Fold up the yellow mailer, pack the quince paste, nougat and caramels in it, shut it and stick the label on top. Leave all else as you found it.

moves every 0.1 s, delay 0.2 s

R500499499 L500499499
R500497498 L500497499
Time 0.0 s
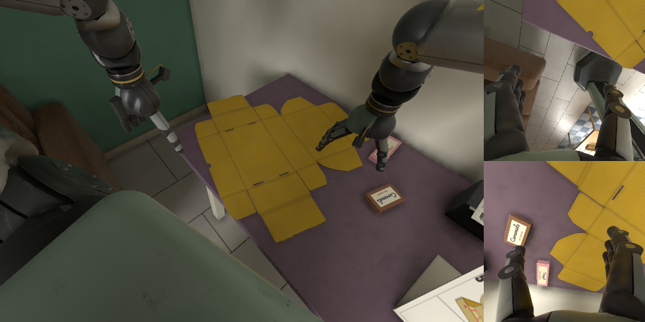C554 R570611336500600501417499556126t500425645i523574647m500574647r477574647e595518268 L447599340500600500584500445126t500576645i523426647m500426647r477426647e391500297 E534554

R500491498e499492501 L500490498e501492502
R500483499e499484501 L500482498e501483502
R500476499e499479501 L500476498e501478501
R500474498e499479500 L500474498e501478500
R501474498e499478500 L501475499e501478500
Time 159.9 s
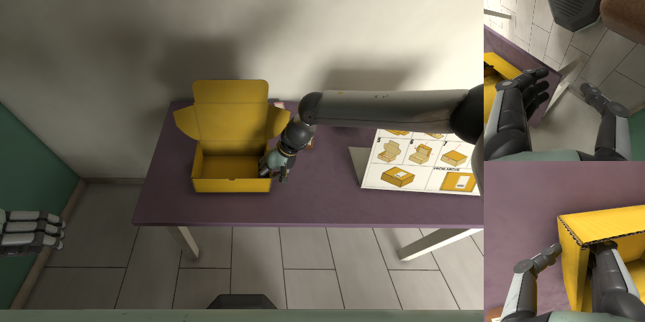C552 R523655355474597503403474499007t500487644i523513645m500512646r477512646e597553312 L396619285540591514415542469050t500535645i523467647m500467646r477467646e361543201 E500552

R509456493500506501500t500499500i500502500m500502500r500502500
R516466487499511501500t500494500i500507501m500507500r500507500 L501499499
R520480483498515502500t500488501i500514502m500511501r500512500
R523492480498517502500t500483500i500519501m500513501r500515499
R524498479498518502500t500483500m500513500r500516499
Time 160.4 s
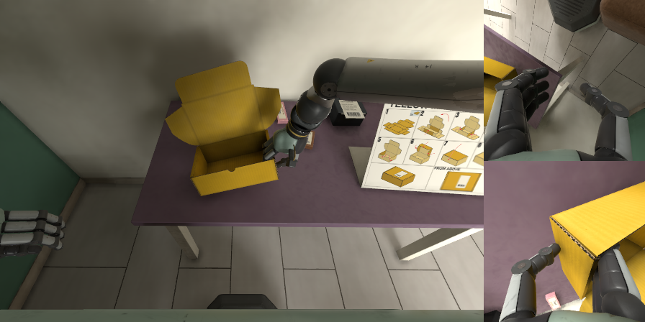C552 R527635352474596505404473508013t500484644i523515645m500514646r477516647e604543308 L396619285540591514415542469050t500535645i523467647m500467646r477467646e362543201 E500552

R523498480499518502500t500485500i500512500m500513500r500512500
R522498480499517502500t500488500i500510500m500513500r500510500
R522498480498517502500t500489500i500510500m500513500r500509501
R523499479498518502500t500490500i500510500m500511500r500509500e523501476
R523499480499518502500i500506500
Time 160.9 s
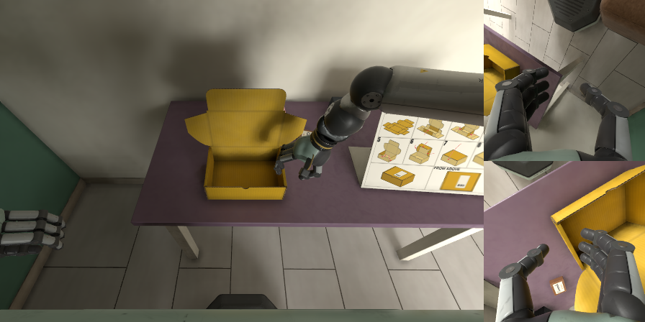C552 R540632340473595512415470543054t500463645i523537646m500535646r477536646e622546294 L396619285540591514415542469050t500535645i523467647m500467646r477467646e361543201 E500552

R523498480498518502500r500504500
R523498479498517502500
R522498480499517502500
R522498480498517502500
R522498480498518502500
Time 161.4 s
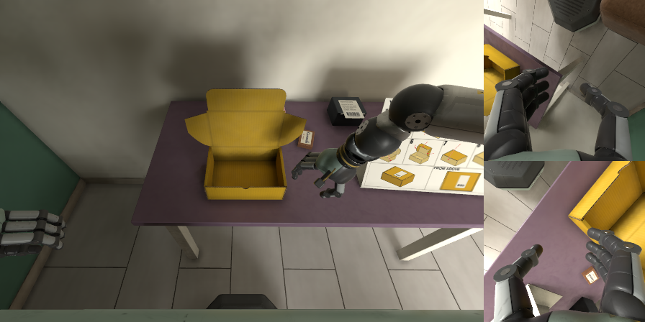C552 R552632330474595519435469570071t500455645i523544646m500543646r477544646e634548279 L395619285540591514415542469050t500535645i523467647m500467646r477467646e361543201 E500552

R522498481499517502500
R518498484499514501500
R513499488499510501500
R507499494499505500500
hold
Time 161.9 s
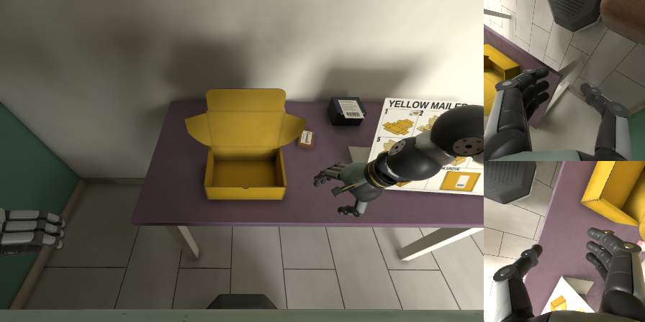C552 R563631321477594524460469586071t500454645i523544646m500543646r477544646e641550265 L395619285540591514415542469050t500535645i523467647m500467646r477467646e361543202 E500552

R500500499500500500500
R500500499
hold
B503496503
B509488509
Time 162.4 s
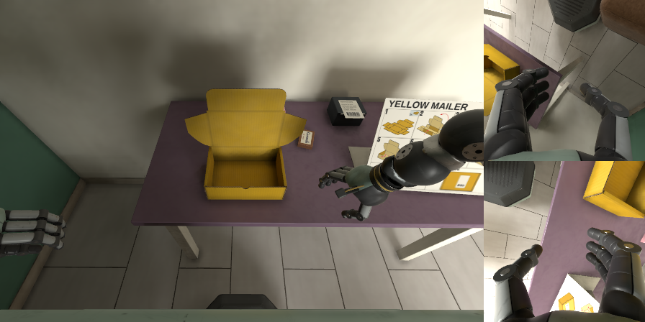C552 R564631320478595524463469588071t500454645i523544646m500543646r477544646e641550264 L396619285540591514415542469050t500535645i523467647m500467646r477467646e361543202 E500552

B516479516
B522472523
B528466528
B533459533
B536454536
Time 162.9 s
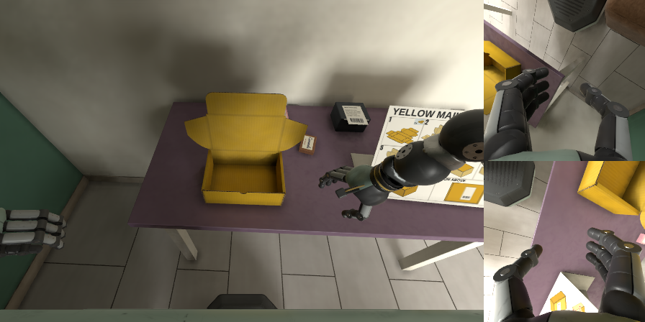C552 R565631320478595524463469588071t500454645i523544646m500543646r477544646e643550268 L396619286540591514415542469050t500535645i523467647m500467646r477467646e364543203 E500552

B538452538
B541450541
B542448542
B541450540
B540451540
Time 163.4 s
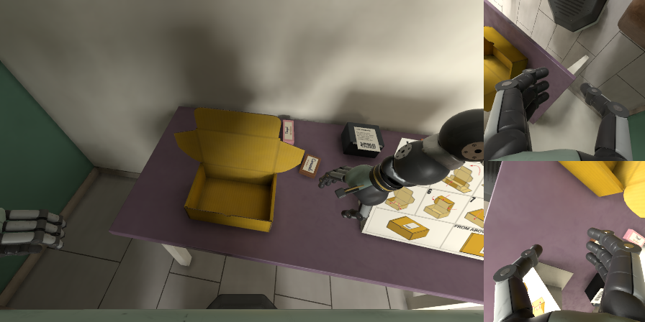C552 R564631320478595524463469588071t500454645i523544646m500543646r477544646e643550269 L395619286540591514415542469050t500535645i523467647m500467646r477467646e364543202 E500552

B536455537
B533459533
B528465528
B523471523
B517479517
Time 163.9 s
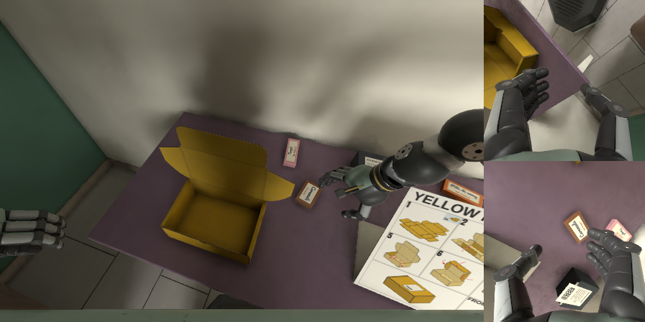C552 R564631319478595524463469588071t500454645i523544646m500543646r477544646e641550266 L395619285539591514415542469050t500535645i523467647m500467646r477467646e362543201 E500552

B510487510
B504495504
hold
hold
hold
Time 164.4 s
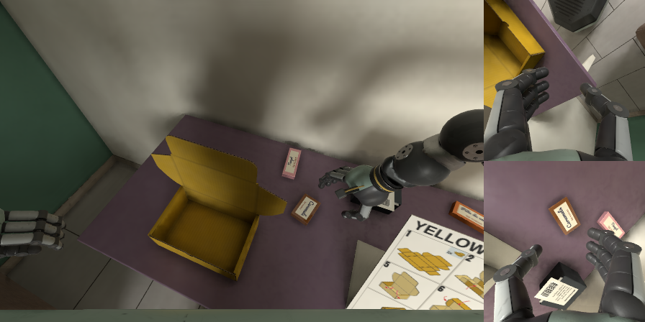C552 R564631319478595524463469588071t500454645i523544646m500543646r477544646e640550263 L395619285539591514415542469050t500535645i523467647m500467646r477467646e360543201 E500552

hold
hold
hold
hold
hold
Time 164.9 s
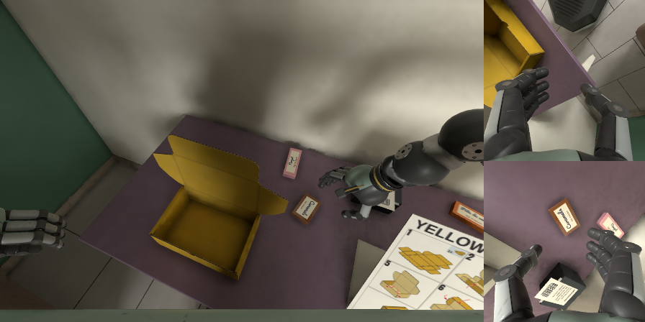C552 R564631320478595524463469588071t500454645i523544646m500543646r477544646e641550264 L395619285540591514415542469050t500535645i523467647m500467646r477467646e361543202 E500552

hold
R508499505499504501500
R517498512499509502500
R524497517498514504500
R528497519498516505500
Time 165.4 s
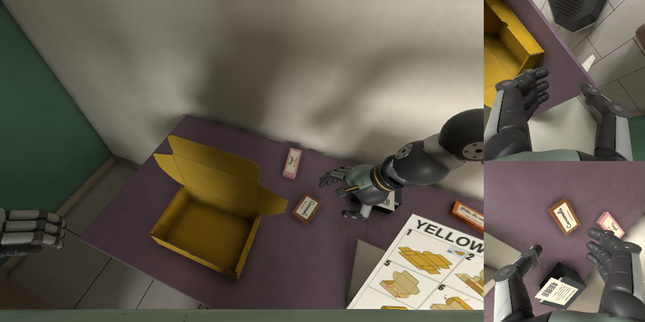C552 R566631321478595524465470589071t500454645i523544646m500543646r477544646e641550263 L396619285540591514415542469050t500535645i523467647m500467646r477467646e361543202 E500552

R530497521498517504500
R532497522498518504500
R533497521498518504500
R536498518497518504500
R540499514497517503500
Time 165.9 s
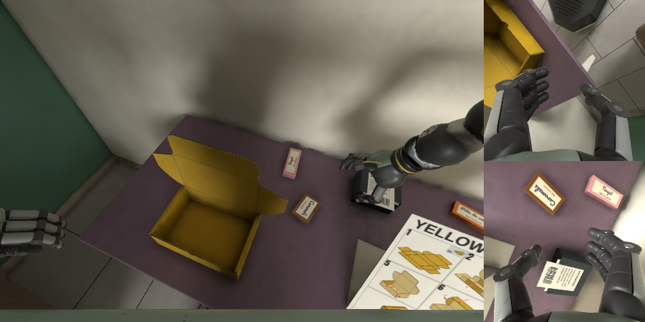C552 R583629333478594527499472596071t500454645i523544646m500543646r477544646e643551256 L395619285540591514415542469050t500535645i523467647m500467646r477467646e361543202 E500552

R544499511497517502500
R547500506497516501500
R549502500496514500500
R549503493496512500500
R550503489496510499500
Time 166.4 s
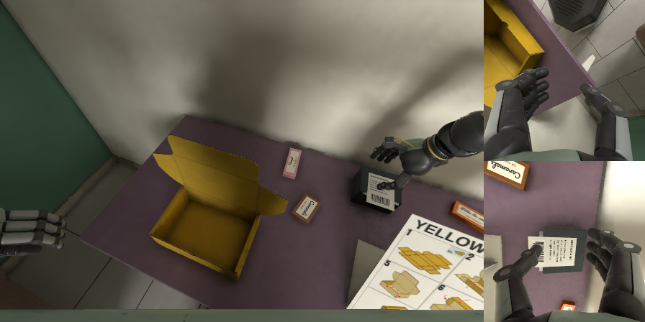C552 R606630339482595527531479593071t500454645i523544646m500543646r477544646e644552251 L395619285540591514415542469050t500535645i523467647m500467646r477467646e361543202 E500552

R549503487496509498500
R549504486496509498500
R549505486496509498500
R548505486496509498500
R548505486495508497500
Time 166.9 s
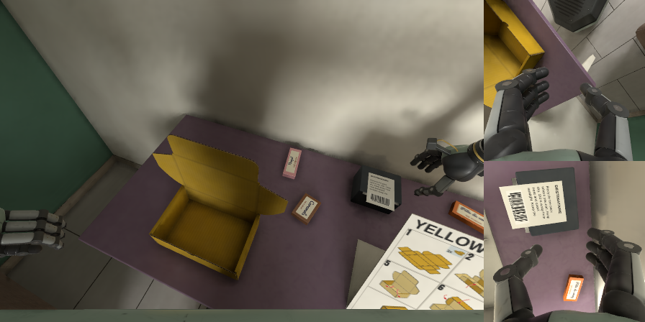C552 R634632333488597522548486587071t500454645i523544646m500543646r477544646e645553245 L395619285540591514415542469050t500535645i523467647m500467646r477467646e361543202 E500552

R548507485494508497500
R547510485494508497500
R546513485494507496500
R545514486493507495500e498498516
R544515485493507495500e496498520
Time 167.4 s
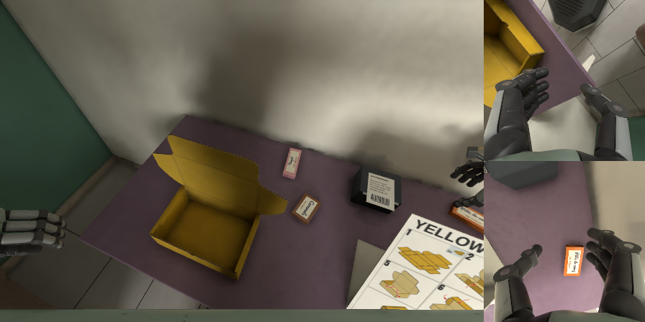C552 R658636326494599515559492580071t500454645i523544646m500543646r477544646e645554246 L395619285539591514415542469050t500535645i523467647m500467646r477467646e361543202 E500552

R536512488494505496500e496499520 Le500502500
R526510491495504497500
R514503496
hold
hold
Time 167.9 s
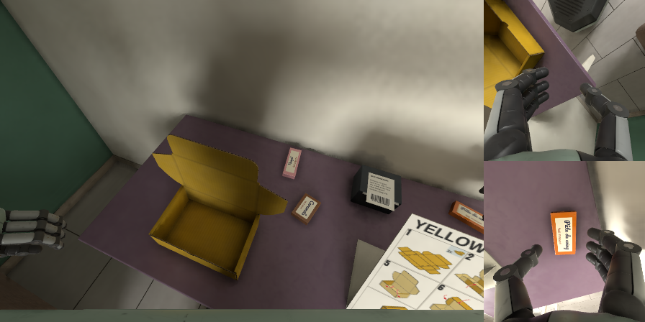C552 R679643319501600503567497574071t500454645i523544646m500543646r477544646e643553256 L395619285539591514415542469050t500535645i523467647m500467646r477467646e361543202 E500552

hold
hold
hold
hold
R498499500
hold
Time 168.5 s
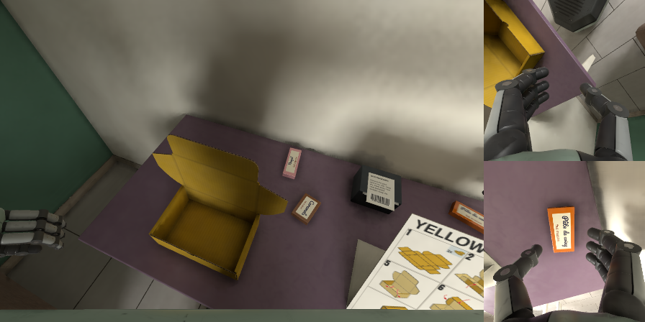C552 R681644318502600503567497574071t500454645i523544646m500543646r477544646e643553256 L395619285539591514415542469050t500535645i523467647m500467646r477467646e361543202 E500552

hold
hold
R500512499499501501500
R500525499498502502500
R500532499
R499530499499501501500
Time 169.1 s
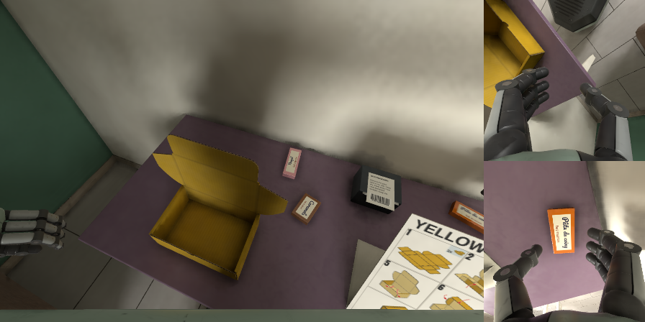C552 R680646319501600502568498573071t500454645i523544646m500543646r477544646e643554258 L395619285539591514415542469050t500535645i523467647m500467646r477467646e361543202 E500552

R499523498
R499516499
R500507499
hold
hold
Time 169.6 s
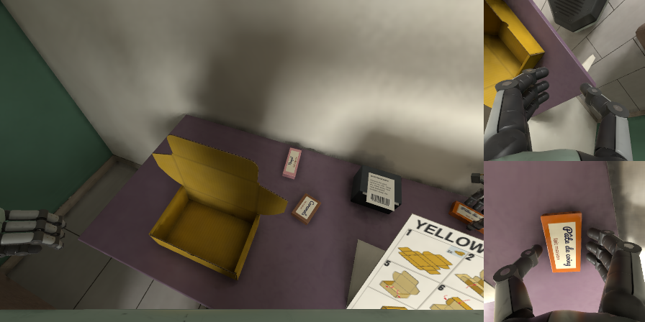C552 R680661318499600500569501572071t500454645i523544646m500543646r477544646e640559264 L395619285539591514415542469050t500535645i523467647m500467646r477467646e361543202 E500552

Rt500502500i500498500m500498500r500498500
Rt500506500i500495500m500495500r500495500
Rt500509500i500491500m500491500r500491500
Rt500512500i500489500m500489500r500489500
Rt500508500i500493500m500494500r500493500
Rt500504500i500498500m500498500r500498500
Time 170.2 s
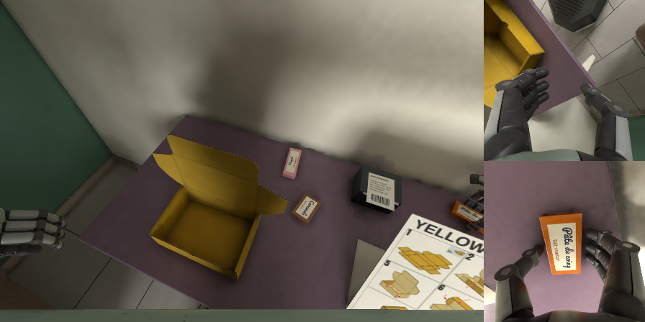C552 R680661318500600500569500572061t500460645i523538646m500538646r477538646e640559264 L395619285539591514415542469050t500535645i523467647m500467646r477467646e361543202 E500552

Rt500507499i500498500m500497500r500498500
Rt500511498i500496499m500495499r500496499
hold
Rt500511498i500493499m500493499r500493499
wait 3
R499487499
R497475500
R491466500
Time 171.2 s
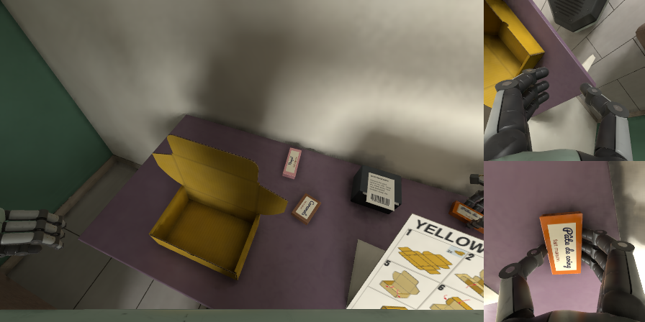C552 R680661318500600500569500572051t500465645i523533646m500533646r477533646e641558263 L395619285539591514415542469050t500535645i523467647m500467646r477467646e361543202 E500552

R486460502
R486465502
R489475501
R493485501
hold
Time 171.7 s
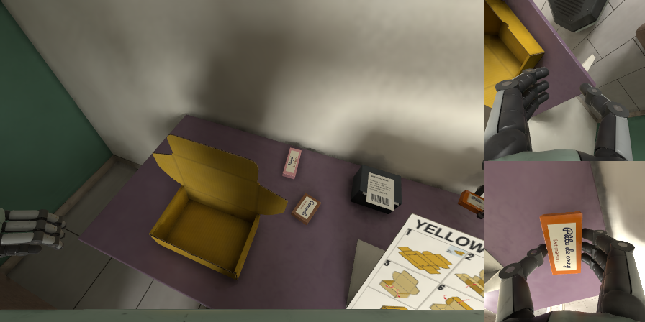C552 R675643320500600500569500572051t500465645i523533646m500533646r477533646e643553257 L395619285539591514415542469050t500535645i523467647m500467646r477467646e361543202 E500552

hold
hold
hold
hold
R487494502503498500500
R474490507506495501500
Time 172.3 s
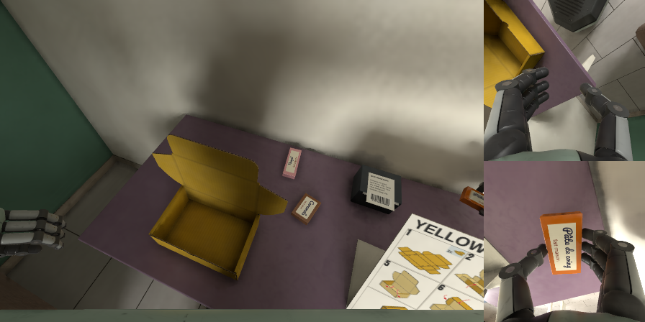C552 R674641320499600500569500572051t500465645i523533646m500533646r477533646e643553257 L395619285539591514415542469050t500535645i523467647m500467646r477467646e361543202 E500552

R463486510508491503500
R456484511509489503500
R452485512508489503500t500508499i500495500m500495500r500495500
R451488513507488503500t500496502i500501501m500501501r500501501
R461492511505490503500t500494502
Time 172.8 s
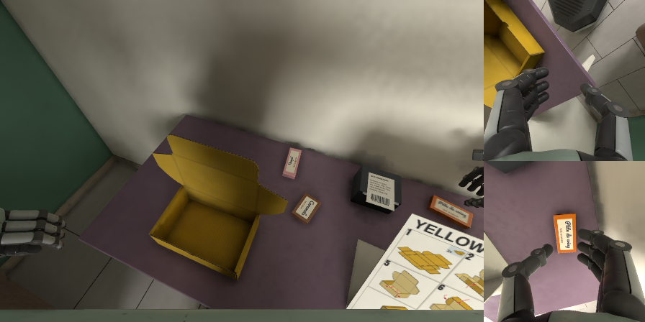C552 R657635325496599512559493581036t500474643i523528646m500528646r477528646e645553246 L395619285539591514415542469050t500535645i523467647m500467646r477467646e361543202 E500552

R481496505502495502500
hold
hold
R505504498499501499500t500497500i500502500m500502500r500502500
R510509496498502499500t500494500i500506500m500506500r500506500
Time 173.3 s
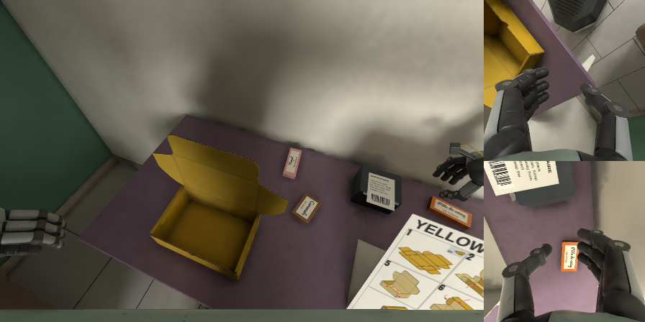C552 R644632329491598517549490586041t500470645i523529646m500529647r477529647e645553245 L395619285539591514415542469050t500535645i523467647m500467646r477467646e361543202 E500552

R514514496497503499500t500491500i500509500m500509500r500509500
R518517495496503498500t500489500i500511500m500511500r500511500
R519518494495503498500t500489500i500511500m500511500r500511500
R519518494495503498500
R519517495496503498500
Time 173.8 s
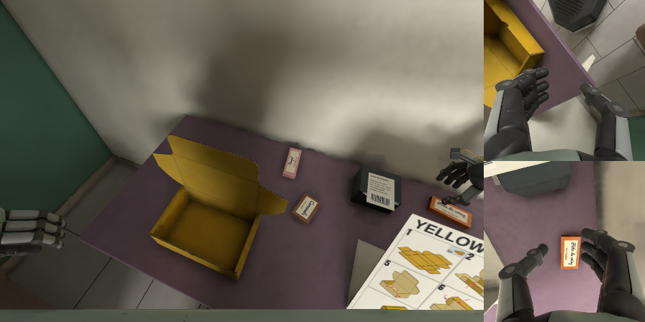C552 R651640327494599511553493585059t500461645i523538647m500538647r477538647e645554250 L395619285539591514415542469050t500535645i523467647m500467646r477467646e361543202 E500552

R519518494496504497500t500497500
R518518495496504497500
R517518495496503498500
R514519495497502498500
R511520497498502499500
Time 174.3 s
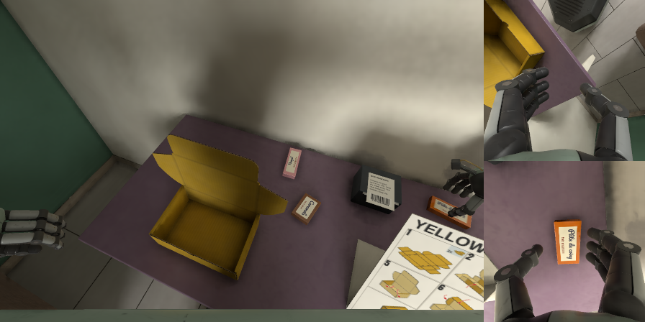C552 R661650325499600503558498581071t500455645i523544647m500544647r477544647e643556257 L395619285539591514415542469050t500535645i523467647m500467646r477467646e361543202 E500552

R505521498
R501520499
R499512499500500499500
hold
R500500499
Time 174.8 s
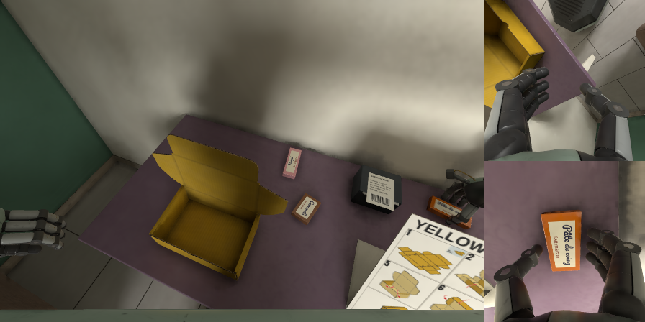C552 R665661324499600500560500580071t500455645i523544646m500544647r477544646e641559261 L395619285539591514415542469050t500535645i523467647m500467646r477467646e361543202 E500552

Rt500502500i500498500m500498500r500498500
Rt500505500i500495500m500495500r500495500
Rt500509500i500491500m500491500r500491500
Rt500511500i500488500m500488500r500489500
Rt500512500i500488500m500488500r500488500
Rt500502500i500499500m500499500r500499500
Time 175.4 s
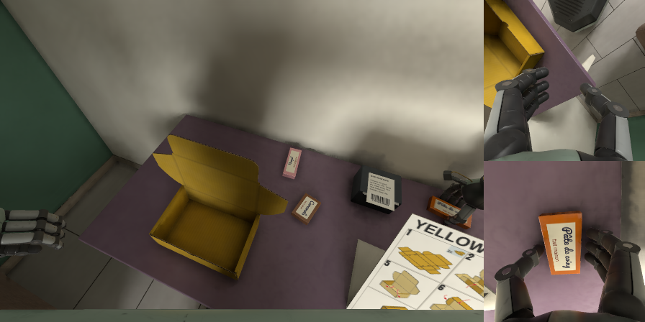C552 R665661324500600500560500580065t500458645i523541646m500541647r477540647e641559261 L395619285539591514415542469050t500535645i523467647m500467646r477467646e361543202 E500552

Rt500506499i500499500m500499500r500499500
Rt500512497i500497499m500497499r500496499
Rt500515497i500494499m500494499r500494499
Rt500513497r500493499
Rt500515497i500490499m500490499r500490499
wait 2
R499490499
R499478499
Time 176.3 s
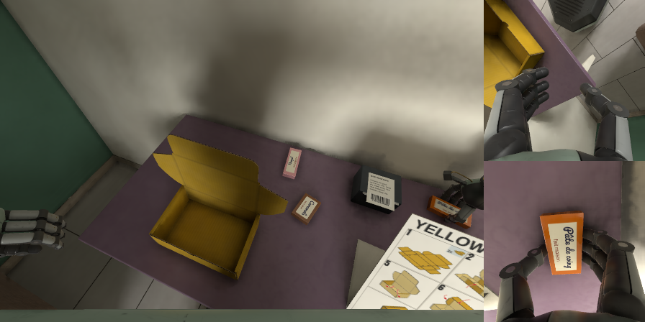C552 R665661324500600500560500580050t500466645i523534646m500534647r477533647e641559261 L395619285539591514415542469050t500535645i523467647m500467646r477467646e361543202 E500552

R497467500
R494462499
R493466499
R495476500
R497487500
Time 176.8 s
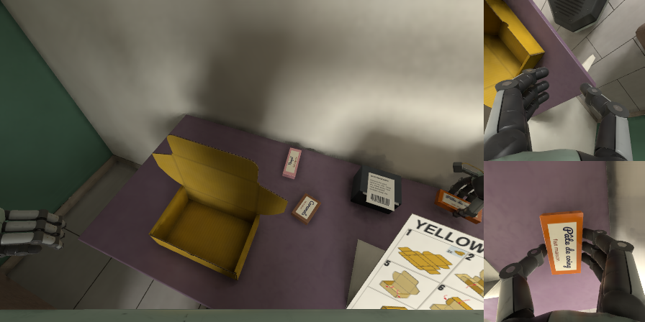C552 R664647324500600500560500580050t500466645i523533647m500533647r477533647e643555257 L395619285539591514415542469050t500535645i523467647m500467646r477467646e361543202 E500552

hold
hold
hold
R490493502502498501500
R479488505505496502500
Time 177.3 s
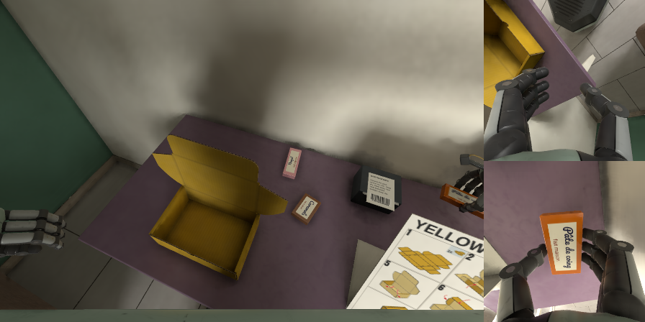C552 R663643324500600500560500580050t500466645i523533647m500533647r477533647e643554256 L395619285539591514415542469050t500535645i523467647m500467646r477467646e361543202 E500552

R471484507508494503500
R465482508509492504500
R460483509508491504500
R457485511507490504500
R454488512505488503500
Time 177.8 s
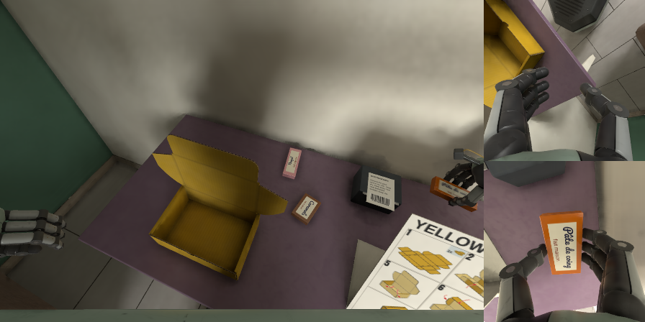C552 R651637327496599510553494585050t500466645i523533647m500533647r477533647e644554250 L395619285539591514415542469050t500535645i523467647m500467646r477467646e361543202 E500552

R451490512504487502500
R449492513503486502500e498496513
R450493513502485502500e497495518
R449494512502484501500e495496522
R450495509502485500500e494498522
